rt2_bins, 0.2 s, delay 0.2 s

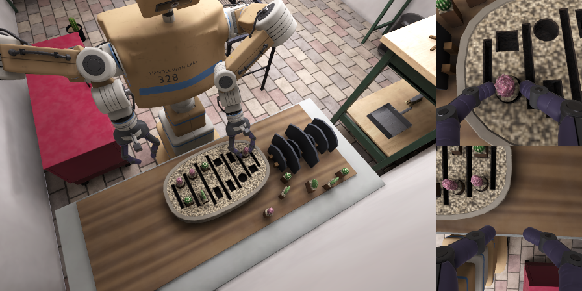R 367 -249 222, 24 0 -97, 0 -100 0, 31, tips 0 -24 146, 0 24 147. L 444 86 88, 56 3 -83, 0 -100 -4, 26, tips 0 19 146, 0 -23 147. Base. Camera 725 -198 872, -40 23 -89, 46 89 3

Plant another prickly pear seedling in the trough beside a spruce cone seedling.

0 128 128 128 128 128 128 192 128 128 128 128 128 128 128 128 128 128 128 128 186 128 129 128 128 128 128 128 128 128
